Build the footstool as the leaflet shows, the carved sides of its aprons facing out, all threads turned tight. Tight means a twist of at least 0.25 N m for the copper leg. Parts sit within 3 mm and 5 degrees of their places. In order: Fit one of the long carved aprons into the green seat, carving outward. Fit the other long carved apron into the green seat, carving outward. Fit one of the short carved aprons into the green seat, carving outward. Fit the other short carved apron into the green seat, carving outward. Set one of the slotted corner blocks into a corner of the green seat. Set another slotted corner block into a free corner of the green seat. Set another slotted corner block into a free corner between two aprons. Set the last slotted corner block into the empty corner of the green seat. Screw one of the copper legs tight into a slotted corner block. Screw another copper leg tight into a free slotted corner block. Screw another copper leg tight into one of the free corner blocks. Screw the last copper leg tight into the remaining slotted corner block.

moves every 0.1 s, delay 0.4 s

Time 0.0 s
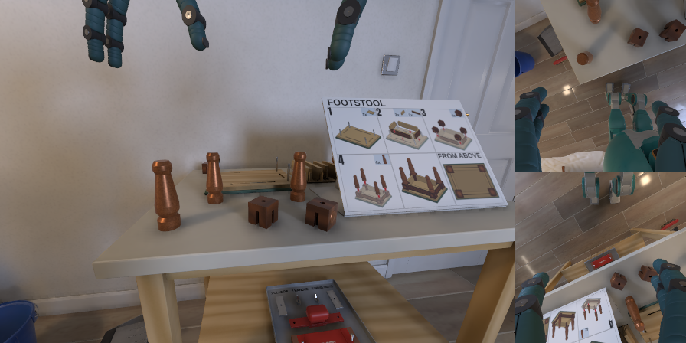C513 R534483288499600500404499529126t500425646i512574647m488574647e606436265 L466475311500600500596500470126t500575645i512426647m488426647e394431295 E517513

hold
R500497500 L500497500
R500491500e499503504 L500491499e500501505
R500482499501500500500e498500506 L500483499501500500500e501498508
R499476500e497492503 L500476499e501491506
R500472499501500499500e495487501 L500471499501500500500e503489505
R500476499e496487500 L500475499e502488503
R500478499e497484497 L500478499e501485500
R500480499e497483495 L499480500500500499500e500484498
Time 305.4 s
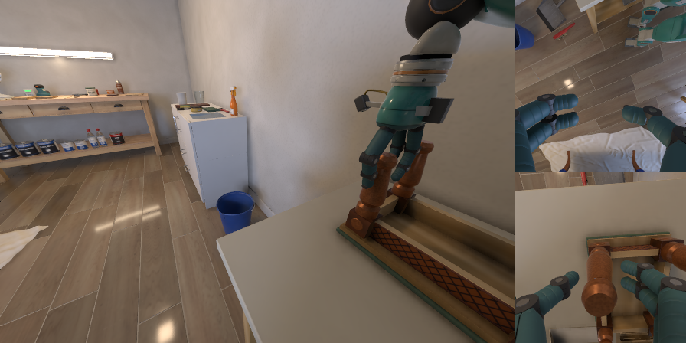C528 R555538319500600500588500548052t500464645i512533646m488534647e612478269 L425492290500600500504500400048t500533630i512468631m488468630e371447241 E500528

R529468460
R531469458
R526476464
R518484475
R510491486
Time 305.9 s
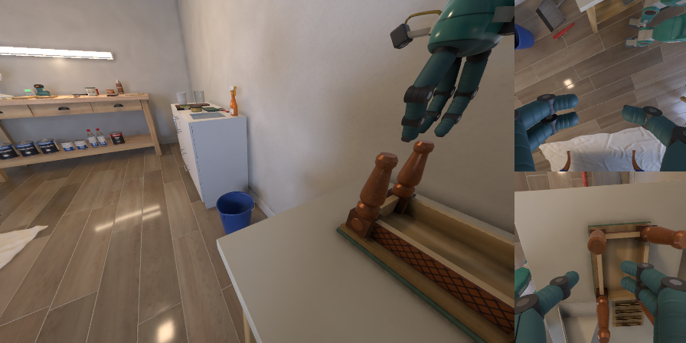C528 R561514311500600500588500548052t500464645i512533646m488534647e619466263 L425492290500600500504500400048t500533630i512468631m488468630e371447240 E500528

hold
hold
hold
hold
hold
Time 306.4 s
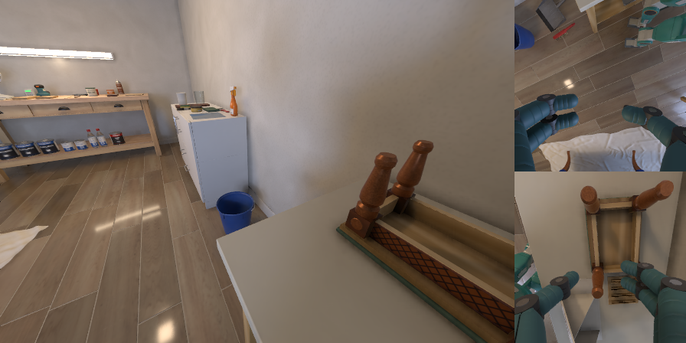C528 R573503295500600500587500548052t500464645i512533646m488534647e629457247 L425492290500600500504500400048t500533630i512468631m488468630e371447241 E500528

hold
hold
hold
hold
hold
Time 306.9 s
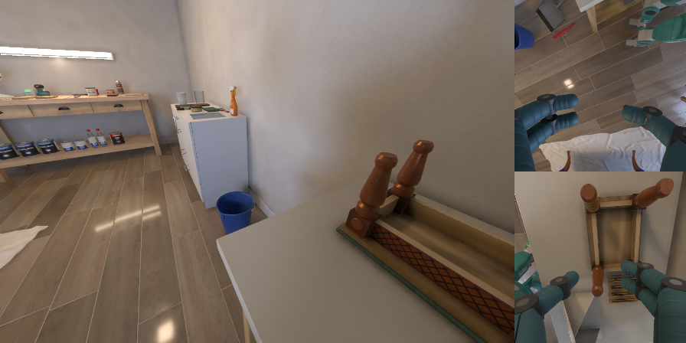C528 R573503295500600500587500548052t500464645i512533646m488534647e629457247 L425491290500600500504500400048t500533630i512468631m488468630e371447241 E500528

hold
hold
hold
hold
hold
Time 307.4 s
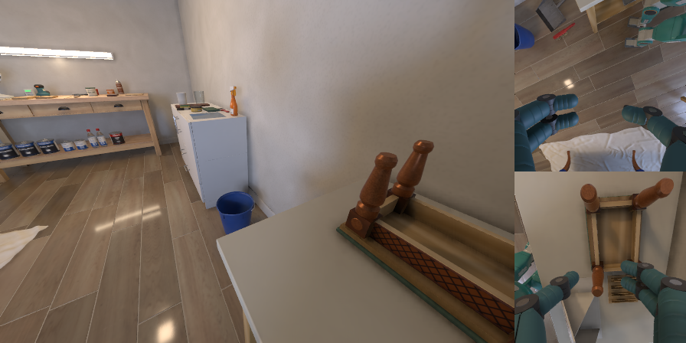C528 R573503295500600500588500548052t500464645i512533646m488534647e629457247 L425492290500600500504500400048t500533630i512468631m488468630e371447241 E500528

done
